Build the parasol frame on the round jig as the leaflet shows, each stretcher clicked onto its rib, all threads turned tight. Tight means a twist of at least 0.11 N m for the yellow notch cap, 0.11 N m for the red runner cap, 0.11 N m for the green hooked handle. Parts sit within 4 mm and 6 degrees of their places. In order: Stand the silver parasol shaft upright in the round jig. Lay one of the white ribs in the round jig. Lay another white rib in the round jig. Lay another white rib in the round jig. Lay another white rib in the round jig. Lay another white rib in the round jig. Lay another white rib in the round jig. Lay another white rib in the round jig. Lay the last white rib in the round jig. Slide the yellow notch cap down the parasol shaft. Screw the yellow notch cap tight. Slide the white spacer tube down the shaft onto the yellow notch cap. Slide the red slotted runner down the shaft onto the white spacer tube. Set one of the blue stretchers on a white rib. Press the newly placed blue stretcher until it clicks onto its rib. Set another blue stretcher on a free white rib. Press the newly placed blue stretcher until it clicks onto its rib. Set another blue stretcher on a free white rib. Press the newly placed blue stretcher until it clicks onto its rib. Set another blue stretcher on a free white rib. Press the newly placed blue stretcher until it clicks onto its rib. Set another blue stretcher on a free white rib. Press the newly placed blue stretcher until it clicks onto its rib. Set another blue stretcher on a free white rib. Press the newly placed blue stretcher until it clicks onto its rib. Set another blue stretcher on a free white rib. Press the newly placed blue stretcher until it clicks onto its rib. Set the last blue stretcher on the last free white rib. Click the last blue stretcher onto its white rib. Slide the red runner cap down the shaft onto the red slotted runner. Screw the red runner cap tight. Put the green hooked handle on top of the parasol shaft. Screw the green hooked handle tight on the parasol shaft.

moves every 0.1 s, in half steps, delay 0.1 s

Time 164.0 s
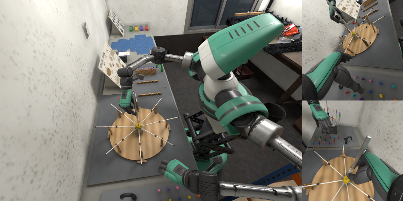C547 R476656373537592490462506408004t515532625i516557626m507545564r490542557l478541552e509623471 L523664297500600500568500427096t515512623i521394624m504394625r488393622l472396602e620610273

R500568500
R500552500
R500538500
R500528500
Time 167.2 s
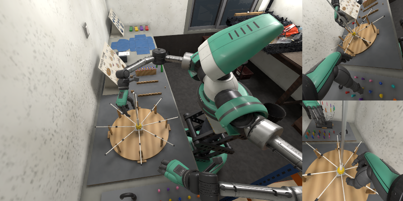C547 R467663386536593488455506411029t515517624i515578625m506543574r490540566l479539559e512629479 L523664297500600500568500427096t515512623i521394624m504394625r488393622l472396602e620610273

R493498622503530501500
R493502622504530500500
R493504621505530502500
R493506622505532502500
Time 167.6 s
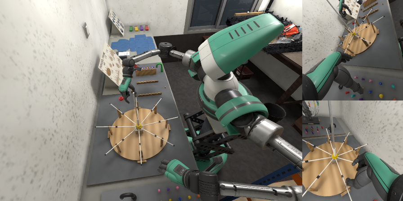C547 R466662412531593481437506423030t515516624i515578625m506543574r490540566l479539559e525627498 L523664297500600500568500427096t515512623i521394624m504394625r488393622l472396602e620610273

R495508622505530502500
R493508621505530502500e568494549
R493510621504530500500e565492541
R493512621504530500500
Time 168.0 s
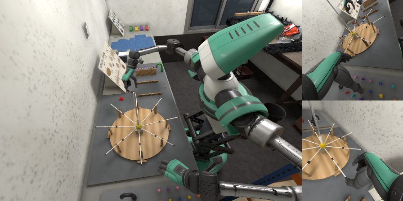C547 R464664438524594478420506440030t515516624i515578625m506543574r490540566l479539559e540627511 L523664297500600500568500427096t515512623i521394624m504394625r488393622l472396602e620610273

R493514621504530500500
R493514621504532499500
R495514620502532499500
R495516620501532502500
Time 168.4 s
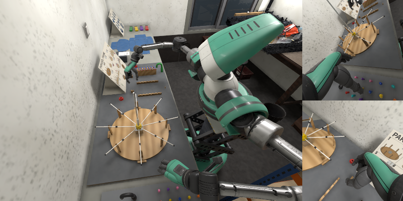C547 R462667463519595475409508460030t515516624i515578625m506543574r490540566l479539559e553627517 L523664297500600500568500427096t515512623i521394624m504394625r488393622l472396602e620610273

R493516621499530503500
R493518621498530501500
R495520620496532501500
R496524619496532501500
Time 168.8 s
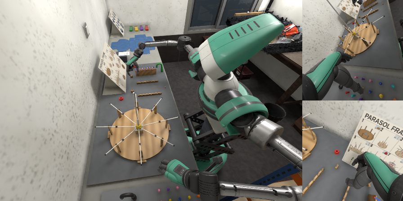C547 R461670489512595470402506482030t515516624i515578625m506543574r490540566l479539559e562627520 L523664297500600500568500427096t515512623i521394624m504394625r488393622l472396602e620610273

R495524620495532504500
R495526620495532504500
R496526619495532504500
R496528617495532504500
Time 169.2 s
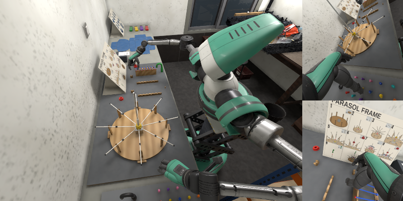C547 R459675514502593464400504505030t515516624i515578625m506543574r490540566l479539559e566627521 L523664297500600500568500427096t515512623i521394624m504394625r488393622l472396602e620610273

R496532617496532506500
R497536615496532506500
R499540614496532506500
R499546610498532505500
